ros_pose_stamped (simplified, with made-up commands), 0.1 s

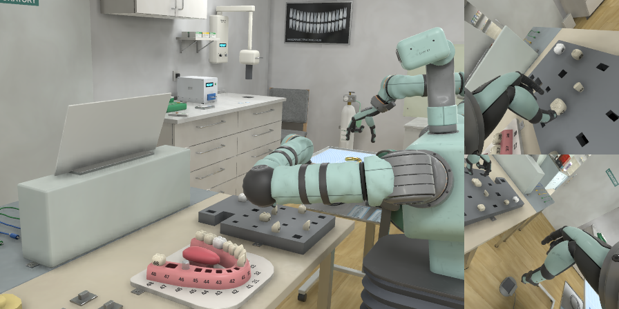R 350 -370 245, -1 -1 -100, 99 11 -1, 48, tips 13 -2 104, 13 80 105, 5 37 62. L 512 -7 91, 0 1 -100, -100 4 0, 26, tips 13 -13 104, 13 -66 105, 5 -36 62. Base. Camera -103 1231 556, 50 -84 -23, -86 -52 2
right_pose: {position: {x: 0.3500, y: -0.3705, z: 0.2453}, orientation: {x: -0.666, y: -0.746, z: 0.006, w: 0.002}}
right_gripper: {position: 0.0482}
right_thumb: {thumb_x: 0.0129, thumb_y: -0.0023, thumb_z: 0.1041}
right_index: {index_x: 0.0129, index_y: 0.0804, index_z: 0.1053}
right_middle: {middle_x: 0.0052, middle_y: 0.0365, middle_z: 0.0621}
left_pose: {position: {x: 0.5118, y: -0.0068, z: 0.0908}, orientation: {x: -0.694, y: 0.720, z: 0.004, w: 0.003}}
left_gripper: {position: 0.0258}
left_thumb: {thumb_x: 0.0128, thumb_y: -0.0129, thumb_z: 0.1042}
left_index: {index_x: 0.0129, index_y: -0.0662, index_z: 0.1049}
left_middle: {middle_x: 0.0053, middle_y: -0.0365, middle_z: 0.0619}
base: {forward: 0.0000, left: 0.0000, turn_left: 0.000}

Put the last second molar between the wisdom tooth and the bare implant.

right_pose: {position: {x: 0.3501, y: -0.3694, z: 0.2456}, orientation: {x: -0.666, y: -0.746, z: 0.006, w: 0.002}}
right_gripper: {position: 0.0481}
right_thumb: {thumb_x: 0.0129, thumb_y: -0.0022, thumb_z: 0.1042}
right_index: {index_x: 0.0130, index_y: 0.0805, index_z: 0.1053}
right_middle: {middle_x: 0.0048, middle_y: 0.0367, middle_z: 0.0616}
left_pose: {position: {x: 0.5104, y: -0.0089, z: 0.0838}, orientation: {x: -0.700, y: 0.715, z: -0.001, w: 0.000}}
left_gripper: {position: 0.0260}
left_thumb: {thumb_x: 0.0129, thumb_y: -0.0131, thumb_z: 0.1042}
left_index: {index_x: 0.0129, index_y: -0.0654, index_z: 0.1049}
left_middle: {middle_x: 0.0053, middle_y: -0.0362, middle_z: 0.0614}
base: {forward: 0.0000, left: -0.0001, turn_left: 0.000}
